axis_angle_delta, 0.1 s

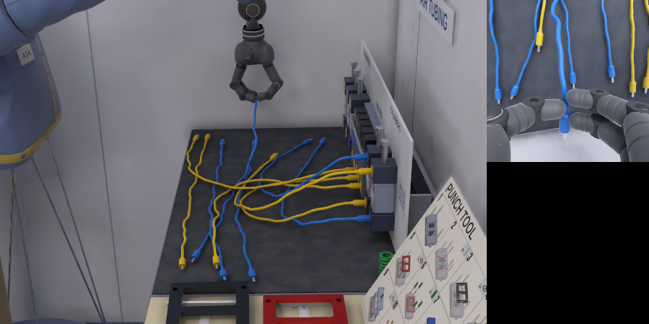R 710 195 142, 2 3 -100, -97 26 -1, 1, tips 0 -14 159, 15 7 160, -15 12 159. Base. Camera 774 -1792 821, -5 91 -40, 100 4 -3

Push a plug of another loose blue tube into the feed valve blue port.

position: 1.6 -3.9 2.2; rotation: 0.01 0.01 -1.00 9.0; gripper: 0.0; thumb: 0.0 0.4 -0.3; index: 0.0 -0.5 -0.2; middle: 0.0 -0.3 -0.1
base: 0.0 0.0 0.0
